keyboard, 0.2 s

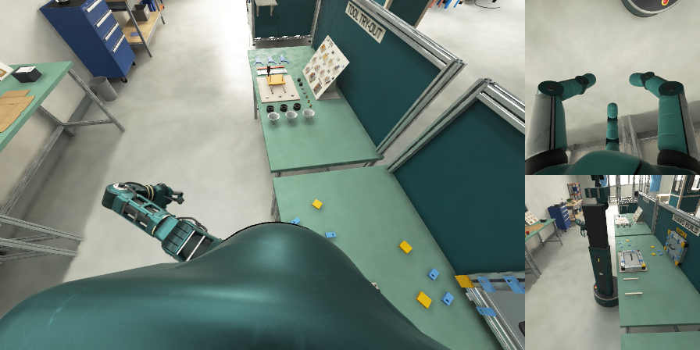R -388 713 277, 0 100 0, -66 0 -75, 58, tips 0 -37 152, 33 19 152, -32 19 153. Base. Camera 842, 0 85 53, 100 0 0

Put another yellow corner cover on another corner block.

B 4 0 -2.1
